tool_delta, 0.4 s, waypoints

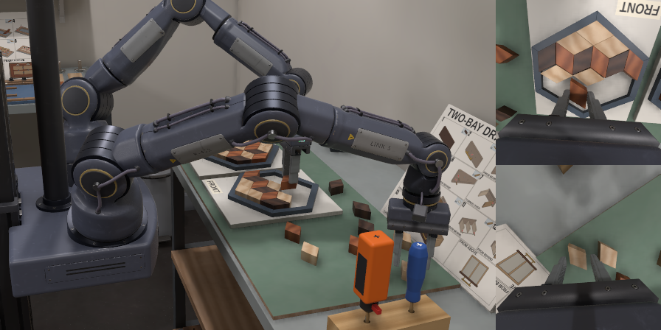R 337 659 1134, 0 100 0, -98 0 17, 46. L 118 630 1477, 0 100 -1, -32 1 95, 33. Base. Camera 707, 1 38 92, 100 -3 0

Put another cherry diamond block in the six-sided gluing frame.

R500500500 L502502519500500499495 B501501500
